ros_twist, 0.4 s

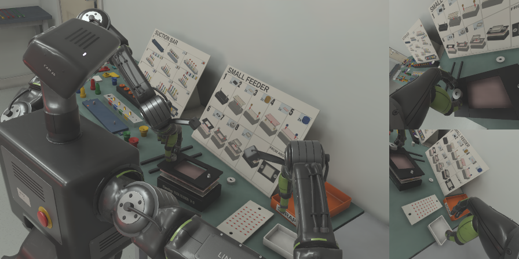R 382 -327 963, 1 1 -100, 90 43 1, 40, tips 15 19 124, 23 74 125, 6 74 125, -10 40 66, -21 40 59. L 386 53 911, 0 1 -100, -89 -45 -1, 34, tips 14 -21 124, 23 -70 125, 6 -71 125, -10 -41 61, -22 -40 55. Base. Camera -315 -624 1563, 66 56 -50, 67 -74 5

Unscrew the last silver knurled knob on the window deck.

right_twist: {linear: {x: 0.001, y: 0.000, z: 0.000}, angular: {x: 0.00, y: 0.00, z: 0.00}}
right_gripper: {position: 0.040}
right_thumb: {thumb_x: 0.000, thumb_y: 0.000, thumb_z: 0.000}
right_index: {index_x: 0.000, index_y: 0.000, index_z: 0.000}
right_middle: {middle_x: 0.000, middle_y: 0.000, middle_z: 0.000}
right_ring: {ring_x: 0.000, ring_y: 0.000, ring_z: 0.000}
right_little: {little_x: 0.000, little_y: 0.000, little_z: 0.000}
left_twist: {linear: {x: -0.005, y: -0.004, z: -0.001}, angular: {x: 0.00, y: 0.02, z: -2.04}}
left_gripper: {position: 0.033}
left_thumb: {thumb_x: 0.003, thumb_y: -0.002, thumb_z: 0.000}
left_index: {index_x: 0.000, index_y: 0.000, index_z: 0.000}
left_middle: {middle_x: 0.000, middle_y: 0.000, middle_z: 0.000}
left_ring: {ring_x: 0.000, ring_y: 0.001, ring_z: 0.006}
left_little: {little_x: 0.001, little_y: 0.000, little_z: 0.007}
cmd_vel: {linear: {x: 0.000, y: 0.000}, angular: {z: 0.000}}
